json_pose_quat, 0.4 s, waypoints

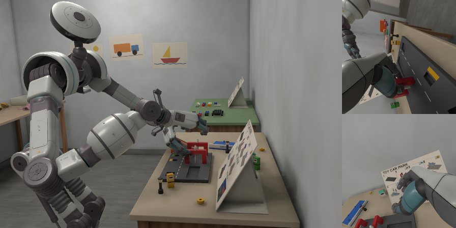R 707 -186 252, 21 79 -58, 97 -26 0, 50, tips 22 23 153, 30 93 154, 6 93 154. L 636 35 74, 75 -1 -66, 1 100 -1, 15, tips 21 -38 153, 29 -73 154, 6 -74 154. Base. Camera 849 -1588 601, -17 97 -20, 99 16 -4
{"right": {"position": [0.707, -0.186, 0.252], "rotation": [0.280, -0.706, -0.540, -0.363], "gripper": 0.050, "thumb": [0.022, 0.023, 0.153], "index": [0.030, 0.093, 0.154], "middle": [0.006, 0.093, 0.154]}, "left": {"position": [0.636, 0.035, 0.074], "rotation": [0.412, 0.003, 0.911, -0.005], "gripper": 0.015, "thumb": [0.021, -0.038, 0.153], "index": [0.029, -0.073, 0.154], "middle": [0.006, -0.074, 0.154]}, "base": [0.000, 0.000, 0.000]}

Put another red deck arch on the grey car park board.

{"right": {"position": [0.717, -0.121, 0.272], "rotation": [0.452, -0.662, -0.453, -0.390], "index": [0.030, 0.093, 0.155], "middle": [0.006, 0.093, 0.155]}, "left": {"gripper": 0.000, "thumb": [0.023, -0.057, 0.146], "index": [0.030, -0.061, 0.149], "middle": [0.006, -0.066, 0.151]}}
